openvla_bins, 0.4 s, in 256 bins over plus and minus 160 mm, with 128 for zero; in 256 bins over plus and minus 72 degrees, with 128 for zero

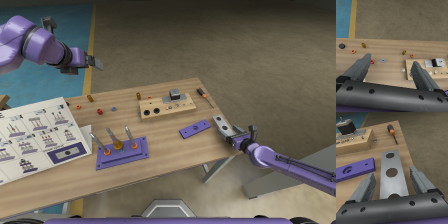R 322 97 692, -25 -39 88, 96 -22 18, 80. L -311 -171 489, -5 -9 99, 100 -5 4, 94. Base. Head 0 50. Camera 636, 0 -64 -77

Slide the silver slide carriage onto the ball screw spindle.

128 128 128 128 128 128 109 128 128 128 128 128 128 255 128 128 128 128 128
